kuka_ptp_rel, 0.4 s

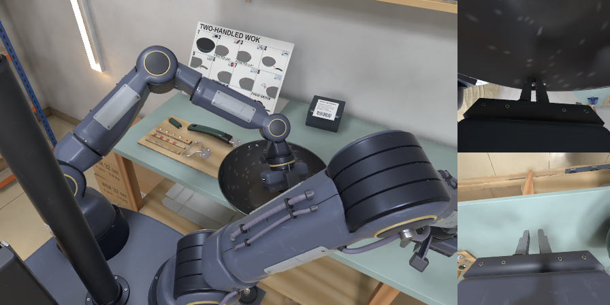R joints 56 18 14 97 -9 39 -41, 405 -523 101, 31 0 -95, 0 100 0, 17. L joints -21 70 35 75 -12 51 -77, 358 -257 86, -38 -50 -78, 79 -62 1, 8. Torso joints 528. Base. Camera -153 -374 746, 63 38 -67, 52 -85 0

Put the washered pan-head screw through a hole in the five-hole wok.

L: PTP_REL {A1 -0.49, A2 0.29, A3 -0.10, A4 -0.16, A5 -0.01, A6 -0.27, A7 0.34}
L: GRIP(13.2)
